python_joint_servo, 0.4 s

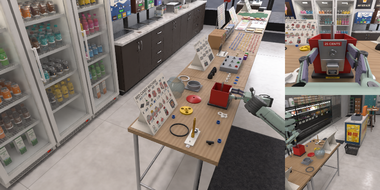R joints 15 112 112 103 153 107 -116, 710 -447 115, 100 -1 0, -1 -100 0, 85. Torso joints 566. Base. Camera 599 1104 998, 43 -73 -53, -87 -50 -3
arm.servo_j([0.268, 1.957, 1.959, 1.795, 2.674, 1.869, -2.030])
arm.gripper.move(0.085)
torso.move(0.566)
base.move(0.000, 0.000, 0.000)

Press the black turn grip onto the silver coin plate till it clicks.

arm.servo_j([0.272, 1.957, 1.956, 1.804, 2.671, 1.882, -2.032])
arm.gripper.move(0.091)
